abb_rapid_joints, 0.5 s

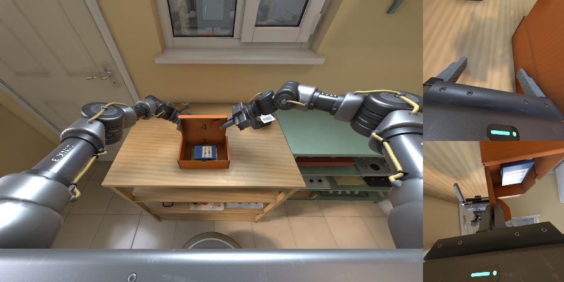R joints 87 32 -98 87 -32 26 61, 592 -47 151, 0 81 -59, -100 -5 -7, 6. L joints 79 13 -113 41 -25 57 -127, 668 62 41, -10 -81 -58, -99 11 3, 110. Torso joints 726. Base. Head 0 50. Camera 128 0 597, 64 0 -77, 0 -100 0
T_ROB_R: MoveAbsJ [86.7,32.1,-98.3,87.4,-32.0,25.7,61.0], vmax, fine, tool0;
T_ROB_R: g_MoveTo 6.3;
T_ROB_L: MoveAbsJ [79.3,13.1,-113.2,41.0,-24.7,57.1,-127.4], vmax, fine, tool0;
T_ROB_L: g_MoveTo 110.0;
Set_torso [726.0];
Set_base [0.0,0.0,0.0];
Set_head [0.0,50.0];

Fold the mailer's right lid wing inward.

T_ROB_R: MoveAbsJ [86.7,36.4,-97.6,90.8,-33.0,24.9,62.0], vmax, fine, tool0;
T_ROB_R: g_MoveTo 60.0;
T_ROB_L: MoveAbsJ [79.3,13.2,-113.2,41.2,-24.7,56.8,-127.4], vmax, fine, tool0;
Set_head [0.1,50.0];
